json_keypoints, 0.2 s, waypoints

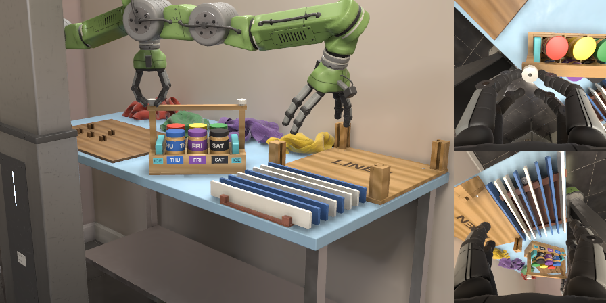R 290 -607 223, 11 33 -94, -95 31 0, 126, tips 18 -74 147, 18 74 147, -18 74 147, -18 -74 147. L 227 -69 208, 0 0 -100, 72 -70 0, 22, tips 18 18 147, 18 -20 147, -18 -17 146, -18 16 146. Base. Camera -818 -1402 532, 69 67 -27, 70 -71 0
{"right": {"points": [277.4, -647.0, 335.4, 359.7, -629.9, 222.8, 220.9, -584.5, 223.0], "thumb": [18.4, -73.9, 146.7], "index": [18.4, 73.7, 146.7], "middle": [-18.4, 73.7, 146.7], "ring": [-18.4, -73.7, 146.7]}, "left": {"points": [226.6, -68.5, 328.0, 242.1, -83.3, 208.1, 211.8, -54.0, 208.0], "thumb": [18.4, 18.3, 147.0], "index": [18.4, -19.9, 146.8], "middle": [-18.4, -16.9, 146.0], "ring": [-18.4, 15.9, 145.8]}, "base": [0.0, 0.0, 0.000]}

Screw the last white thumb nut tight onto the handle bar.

{"right": {"points": [277.3, -646.9, 335.4, 359.6, -629.7, 222.8, 220.7, -584.3, 223.1], "index": [18.4, 73.6, 146.7], "middle": [-18.4, 73.6, 146.7], "ring": [-18.4, -73.6, 146.7]}, "left": {"points": [221.4, -61.5, 327.6, 226.3, -74.3, 207.7, 216.9, -49.0, 207.6], "thumb": [17.9, 15.6, 146.2], "index": [18.4, -18.4, 146.4], "middle": [-18.4, -17.6, 145.9], "ring": [-18.4, 16.1, 145.9]}, "base": [-0.1, 0.1, 0.000]}
